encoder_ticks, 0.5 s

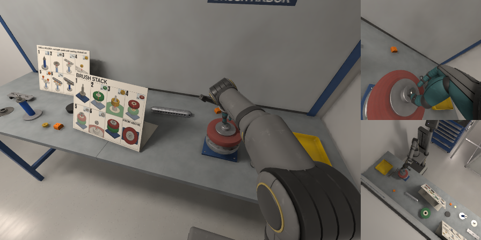R joints -43 14 -21 91 -30 57 67, 521 123 188, 0 0 -100, 85 -53 0, 11, tips 13 23 103, 14 56 104, 5 37 61. Torso joints 527. Base. Head 16 43. Camera 19 181 625, 71 20 -68, 27 -96 0
1559,2204,1804,3080,1709,2700,2811,11,13,23,103,14,56,104,5,37,61,527,0,0,2048,2225,2535

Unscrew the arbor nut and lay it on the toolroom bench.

1560,2200,1806,3117,1701,2659,2811,19,12,17,104,13,62,105,5,37,62,527,0,0,2048,2224,2535
